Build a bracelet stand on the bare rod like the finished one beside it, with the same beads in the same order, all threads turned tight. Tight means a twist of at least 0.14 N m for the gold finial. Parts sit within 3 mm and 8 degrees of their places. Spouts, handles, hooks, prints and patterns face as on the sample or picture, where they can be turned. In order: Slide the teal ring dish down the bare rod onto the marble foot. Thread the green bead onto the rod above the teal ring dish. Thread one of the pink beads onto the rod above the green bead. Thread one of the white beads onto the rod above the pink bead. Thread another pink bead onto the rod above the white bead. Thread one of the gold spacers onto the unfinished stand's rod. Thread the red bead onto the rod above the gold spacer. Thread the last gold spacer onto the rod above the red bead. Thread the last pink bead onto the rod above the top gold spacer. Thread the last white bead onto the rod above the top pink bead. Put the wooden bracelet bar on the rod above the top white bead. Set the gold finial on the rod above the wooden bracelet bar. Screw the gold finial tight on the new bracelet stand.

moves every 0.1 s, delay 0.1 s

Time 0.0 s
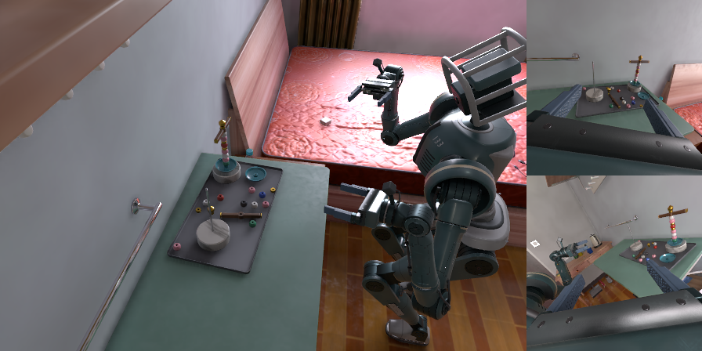C543 R589677536434513426429522567110e644744576 L545680419415513551553516584110e615743377

hold
B500501500
B501504500
B502508500
B504512500
B505515500
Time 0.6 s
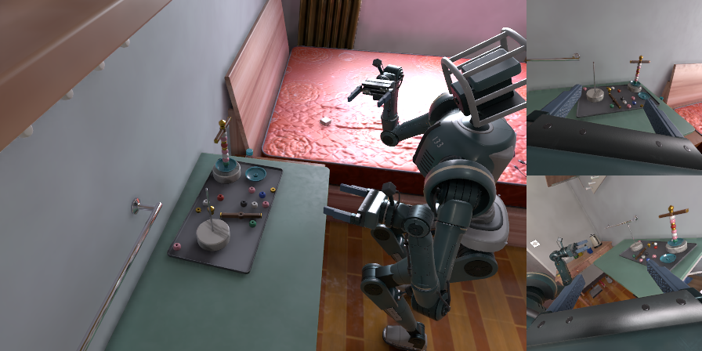C543 R588677534434512426429522567110e643744575 L544680418415513551553516584110e614743376

B506519500
B506523500
B507526500
B508529500
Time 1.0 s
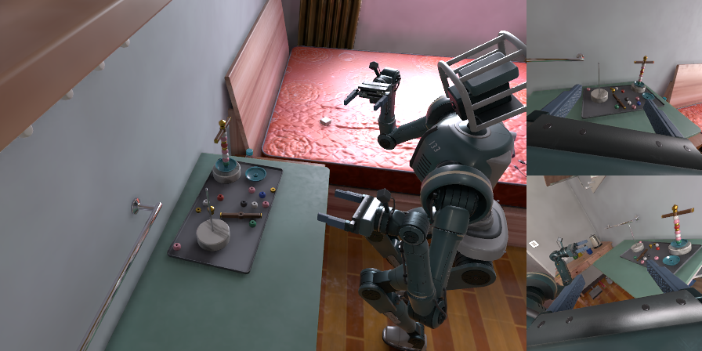C543 R584677528434512426429522567110e638744569 L539680412415514551553516584110e610743370

B510531500
B510534500
B511536501
B511538501
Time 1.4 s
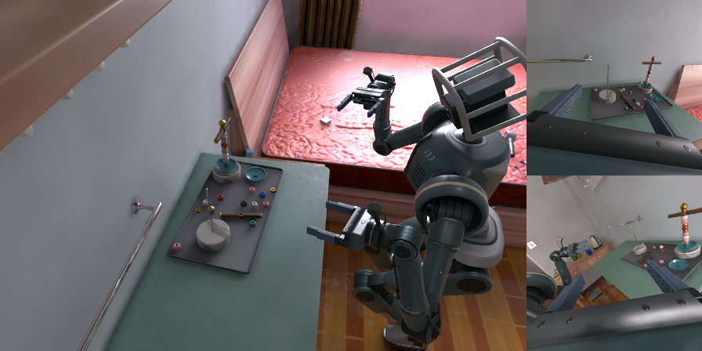C543 R575677518434512426429522567110e630744558 L531680401415514551553516584110e601743359

B511539500
B511539500
B512540500
B512540500
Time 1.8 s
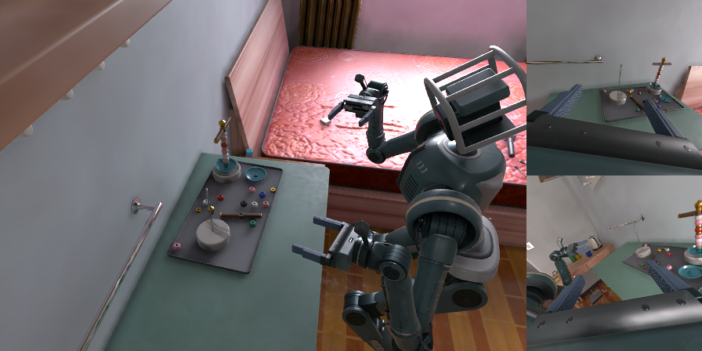C543 R565677504434513426429522567110e620744545 L521680388415513551552516584110e591743346

B512540500
B511539500
B511539500
B511537500
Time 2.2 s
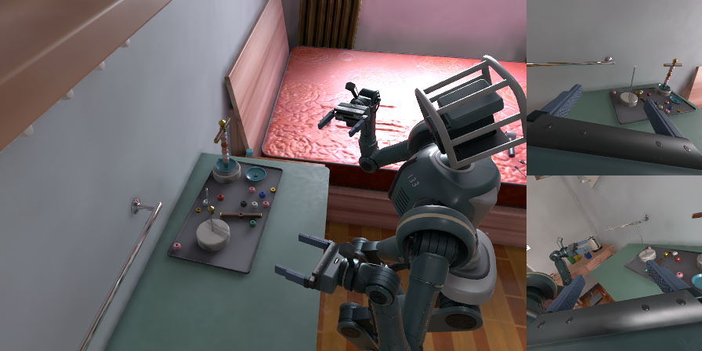C543 R554677490434513426429522567110e609744531 L510680374415514551552516584110e581743332

B511535501
B510533501
B509530500
B508528500
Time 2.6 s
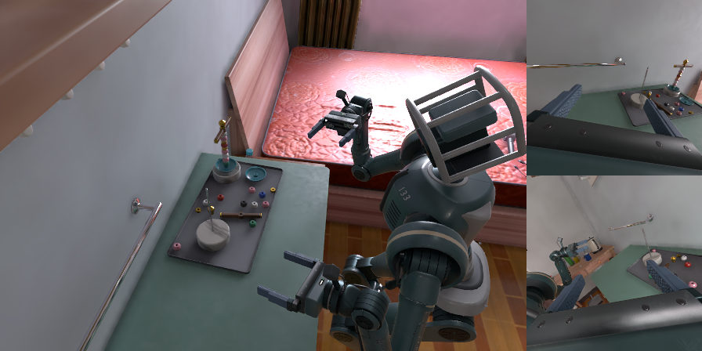C543 R545677478434513426429522567110e599744519 L501680361415514551552516584110e571743320

B507525500
B506521500
B505517500
B504514500
